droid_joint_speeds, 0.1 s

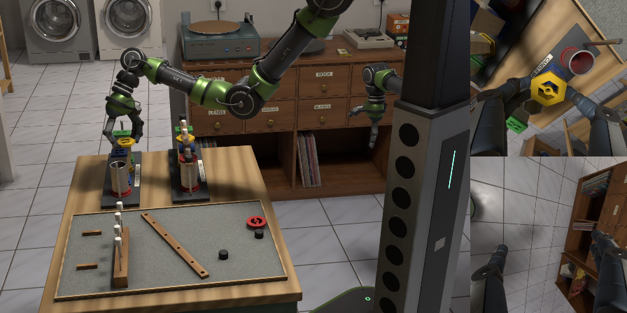R joints 15 -19 112 0 -102 0, 384 -303 820, 50 -14 -86, 83 -22 51, 126, tips 0 -75 146, 12 74 147, -12 74 147. L joints 33 30 78 -34 -89 -122, 538 592 976, -1 -3 -100, -12 99 -3, 47, tips 0 32 145, 12 -32 147, -12 -32 147. Torso joints 694. Base. Camera -963 1337 1717, 71 -55 -44, -62 -79 -1

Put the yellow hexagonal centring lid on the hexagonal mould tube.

[0.00, 0.00, 0.01, 0.00, 0.00, 0.00, 0.00, 0.000, 0.000, 0.000, 0.000, 0.000, 0.000, 0.000, 0.000, 0.000, -0.18, 0.29, -0.50, 0.06, 0.27, -0.03, 0.74, 0.000, 0.000, 0.000, 0.000, 0.000, 0.000, 0.000, 0.000, 0.000, 0.000, 0.000, 0.000, 0.00]
